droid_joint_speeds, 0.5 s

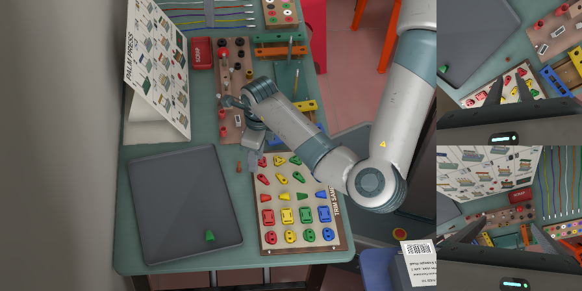R joints 90 4 -100 83 -89 80 -101, 597 85 977, 0 0 -100, 0 -100 0, 128. L joints -4 59 -17 122 53 -91 34, 380 429 790, 0 0 -100, -3 -100 0, 34. Torso joints 783. Camera 170 1288 2029, 21 -57 -80, -95 -32 -2

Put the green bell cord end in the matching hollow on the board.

[0.00, 0.00, 0.00, 0.00, 0.00, 0.00, 0.00, 0.00, 0.00, 0.08, 0.31, -0.69, 0.22, 0.15, -0.02, 0.73, 0.003]
